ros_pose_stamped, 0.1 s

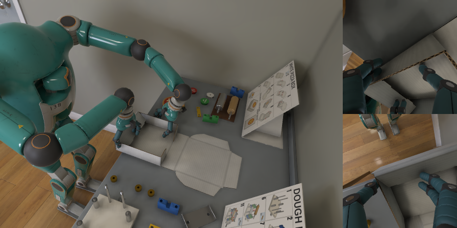R 440 2 54, -4 5 -100, 28 96 3, 82, tips 0 -50 145, 12 50 146, -12 48 147. L 537 147 30, -35 -5 -93, 67 -71 -21, 79, tips 0 50 145, 12 -45 147, -12 -47 146. Base. Camera 790 -546 798, -21 70 -68, 94 34 7
right_pose: {position: {x: 0.4400, y: 0.0021, z: 0.0544}, orientation: {x: -0.142, y: -0.989, z: -0.020, w: 0.025}}
right_gripper: {position: 0.0816}
right_thumb: {thumb_x: 0.0000, thumb_y: -0.0496, thumb_z: 0.1455}
right_index: {index_x: 0.0115, index_y: 0.0498, index_z: 0.1456}
right_middle: {middle_x: -0.0115, middle_y: 0.0484, middle_z: 0.1466}
left_pose: {position: {x: 0.5369, y: 0.1468, z: 0.0302}, orientation: {x: -0.907, y: -0.380, z: 0.176, w: 0.044}}
left_gripper: {position: 0.0788}
left_thumb: {thumb_x: 0.0000, thumb_y: 0.0500, thumb_z: 0.1451}
left_index: {index_x: 0.0115, index_y: -0.0448, index_z: 0.1468}
left_middle: {middle_x: -0.0115, middle_y: -0.0470, middle_z: 0.1463}
base: {forward: 0.0000, left: 0.0000, turn_left: 0.000}

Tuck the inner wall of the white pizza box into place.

right_pose: {position: {x: 0.4349, y: 0.0024, z: 0.0457}, orientation: {x: -0.110, y: -0.987, z: 0.116, w: 0.027}}
right_gripper: {position: 0.0669}
right_thumb: {thumb_x: 0.0000, thumb_y: -0.0444, thumb_z: 0.1454}
right_index: {index_x: 0.0115, index_y: 0.0477, index_z: 0.1463}
right_middle: {middle_x: -0.0115, middle_y: 0.0478, middle_z: 0.1467}
left_pose: {position: {x: 0.5331, y: 0.1492, z: 0.0203}, orientation: {x: -0.902, y: -0.385, z: 0.185, w: 0.061}}
left_gripper: {position: 0.0764}
left_thumb: {thumb_x: 0.0000, thumb_y: 0.0482, thumb_z: 0.1460}
left_middle: {middle_x: -0.0115, middle_y: -0.0446, middle_z: 0.1464}
base: {forward: -0.0002, left: -0.0001, turn_left: 0.000}
